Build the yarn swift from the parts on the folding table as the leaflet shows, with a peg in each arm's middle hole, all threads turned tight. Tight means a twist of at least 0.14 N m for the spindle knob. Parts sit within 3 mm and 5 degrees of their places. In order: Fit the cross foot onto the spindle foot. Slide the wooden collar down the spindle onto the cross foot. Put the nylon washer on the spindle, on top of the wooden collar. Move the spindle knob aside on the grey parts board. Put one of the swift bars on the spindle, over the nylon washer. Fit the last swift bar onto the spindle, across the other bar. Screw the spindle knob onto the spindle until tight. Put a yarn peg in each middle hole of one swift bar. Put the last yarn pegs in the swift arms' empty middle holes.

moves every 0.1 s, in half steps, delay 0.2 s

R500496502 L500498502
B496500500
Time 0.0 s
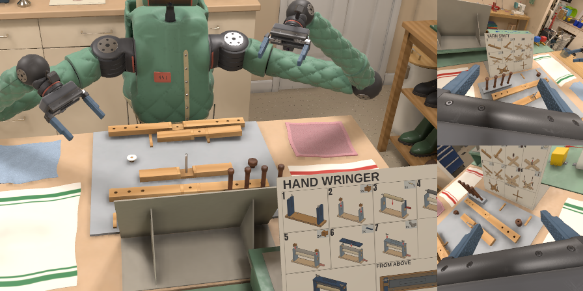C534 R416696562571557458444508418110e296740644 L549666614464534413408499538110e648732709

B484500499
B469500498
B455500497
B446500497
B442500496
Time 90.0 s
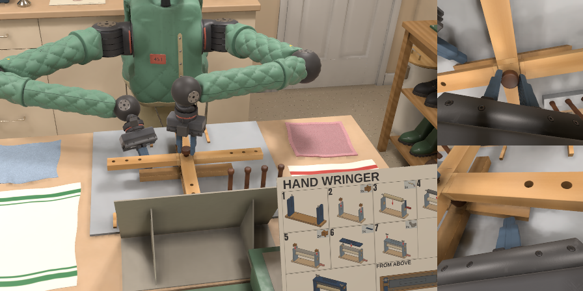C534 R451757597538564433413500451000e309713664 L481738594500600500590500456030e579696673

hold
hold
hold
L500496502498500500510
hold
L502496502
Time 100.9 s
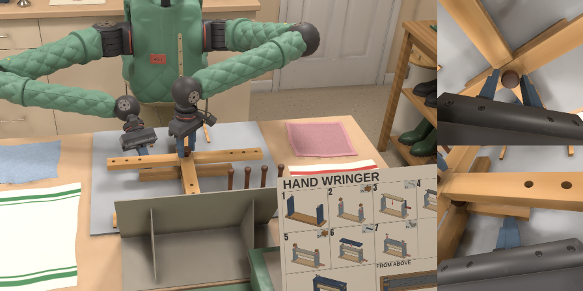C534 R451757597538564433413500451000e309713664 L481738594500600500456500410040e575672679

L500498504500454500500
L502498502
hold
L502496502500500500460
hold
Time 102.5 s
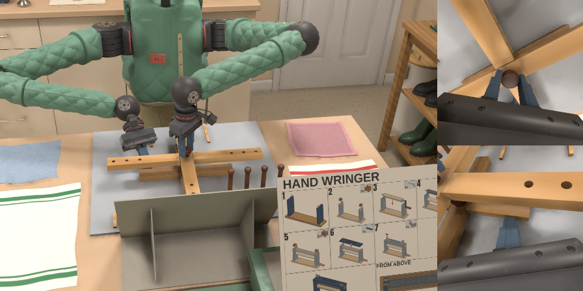C534 R451757597538564433413500451000e309712664 L481738594501600500430501429030e576675678

L502496502500612500500e495532486
L500496502500612500500
L500496502500612502500
L502498502500610502500
L502498502500612502500e495530488
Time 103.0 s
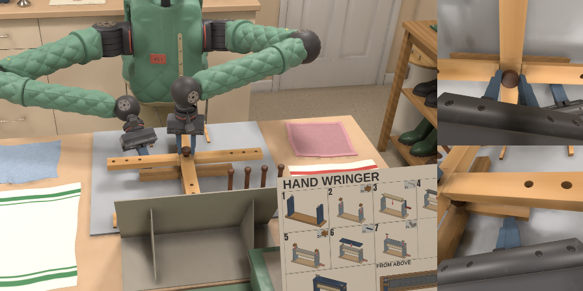C534 R451757597538564433413500451000e309713664 L481738594501600500403501523030e578682677

L502498504500612500500
L502496504500614500500
L502496504500614500500
L500498502502612500500
L500498502502612500500e489524487
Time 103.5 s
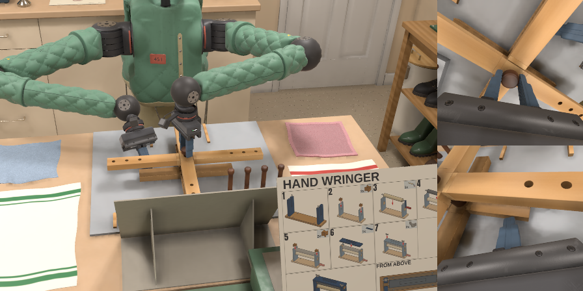C534 R451757597538564433413500451000e309713664 L481738594500600500469500595030e579688675

L500496502500610502500
L502498504500610502500
L502498504500610500500
L502496504500614500500e491524489
L502496502500614500500
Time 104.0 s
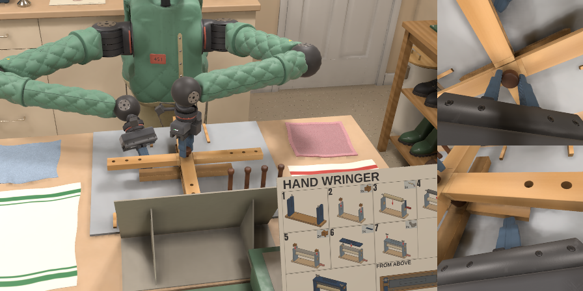C534 R451757597538564433413500451000e309713664 L481738594499600500564500577030e579693674

L502496502500590498500
L502498502500548498500
hold
hold
L502498504500502500516
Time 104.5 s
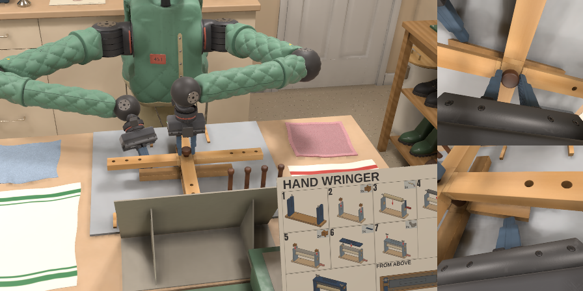C534 R451757597538564433413500451000e309713664 L481738594500600500599500517030e579695674

hold
hold
L502496502
L502494502
L500486502
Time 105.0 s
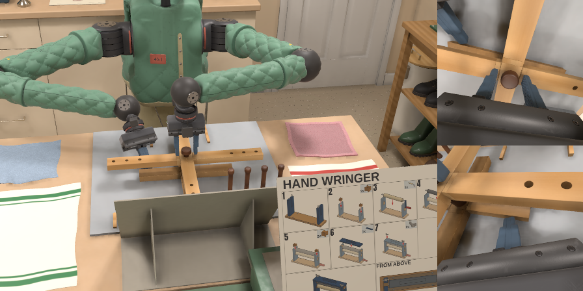C534 R451757597538564433413500451000e309713664 L481739594500600500599500516046e579695674

L500478502
L502464502
R502496504 L502458504500494500500
R501490510 L502468504500456500500e488482497
R499480518 L502484502500412500500e488484497
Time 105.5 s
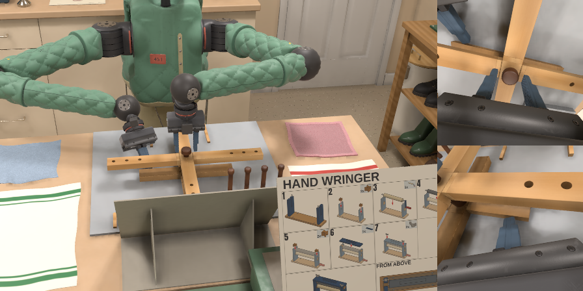C534 R451757597538564433413500451000e309713664 L481733594500600500599500516046e578692674

R496468530 L502492502500390500500e490488497
R498456536500500500534 L502496502500388502500e492492497
R509434521e508468497 L502494502498390502500
R524416502500502500500e527460484 L502494502500388500500
R545408487498504500500e548456469 L502496502500386500500
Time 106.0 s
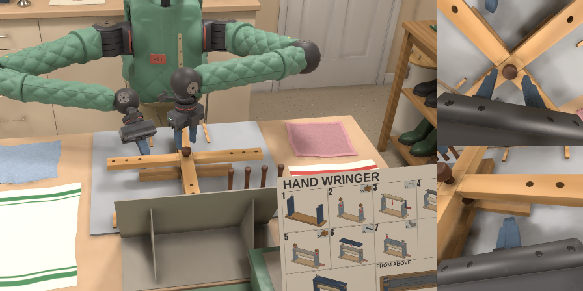C534 R450750603538564433413500451014e307708666 L481730594500600500555500583046e578686675

R558418478498504500500e563464460 L508492501500394502488
R572428471500504500500e575468453 L530470496495426510500
R580444467500504500500e587474450 L555452489491462517500
R592462466498504500500e596480448 L571452487487480521500
R597476464498504500500e602490448 L577464485484482523500
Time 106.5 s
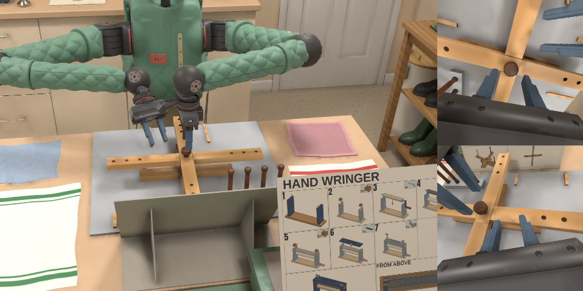C534 R464730597536564432412500453034e323697656 L485727593496600498474501597034e584682680

R595490462498504500500e599498452 L575478483484482525500
R593496462498504498500e601504456 L577484481484482525500
R595500462498504498500e605508459 L583488479484482525500
R593502462498504500500e607510463 L589494480484482525500
R593504462498504500500e608512467 L594496478484480527500
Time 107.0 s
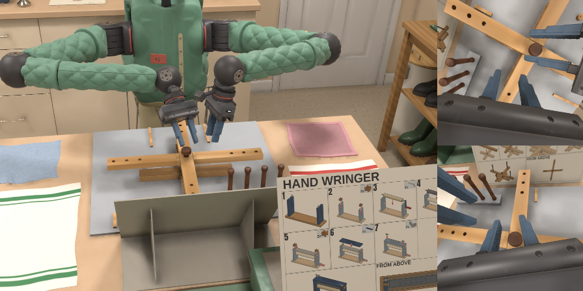C534 R489726586534563430410500457034e349693645 L505720588476595482457506590034e603689693

R594506464498504498500e610516471 L596502478482480527500
R592508464496504498500e606516477 L594506478482480525500
R586510463e603518481 L592510478484480525500
R568510470498504500500 L592516478484480525500
R547506479 L588520478482480525500
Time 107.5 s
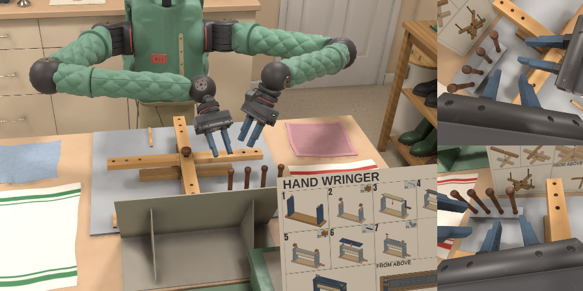C534 R515728576531562428408500460034e376694638 L531721582459583463440507580034e620701709

R523500489 L587526479482480525500
L585528479484482525500
L569526484487486521500
L547518489491488515500
L524508494
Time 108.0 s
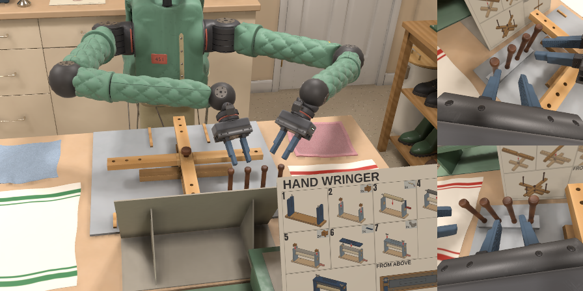C534 R524730571530562427408499462034e383696637 L555728575450566444426502568034e630714723

L506502498498498502500
hold
hold
hold
hold
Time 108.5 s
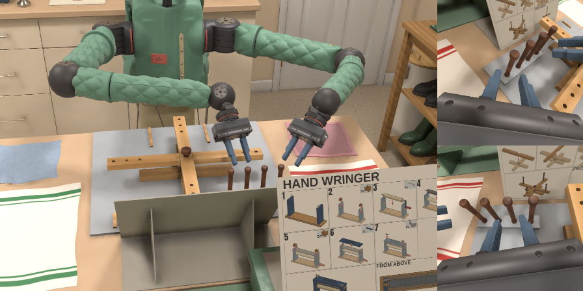C534 R524730572530562427408500461034e383696637 L560730574449562440424500565034e631716725

L496496502
R494496502e512512497 L492494499e491498485
Re506510498
L496494502
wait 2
R505512486 L487512487
